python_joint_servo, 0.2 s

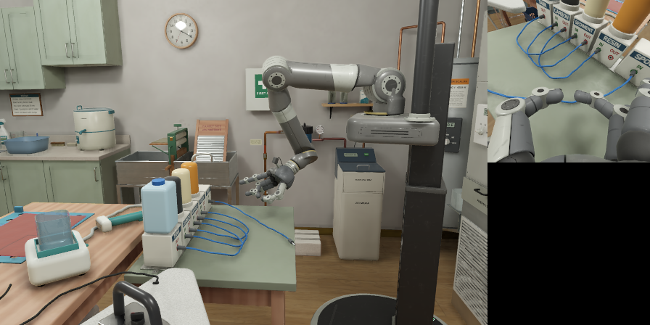R joints -26 78 -29 128 -5 -113 128, 490 132 825, 49 67 -55, 84 -54 9, 17, tips 0 -21 158, 30 125 157, 0 19 160, -30 117 164. Torso joints 873. Camera -16 1428 1276, 40 -89 -21, -92 -40 -2
arm.servo_j([-0.461, 1.356, -0.505, 2.240, -0.094, -1.974, 2.240])
arm.gripper.move(0.017)
arm.move_thumb(0.000, -0.021, 0.158)
arm.move_index(0.030, 0.125, 0.157)
arm.move_middle(0.000, 0.019, 0.160)
arm.move_ring(-0.030, 0.117, 0.164)
torso.move(0.873)

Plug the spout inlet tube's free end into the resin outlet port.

arm.servo_j([-0.486, 1.380, -0.550, 2.233, -0.203, -2.037, 2.202])
arm.move_ring(-0.030, 0.122, 0.159)
torso.move(0.872)
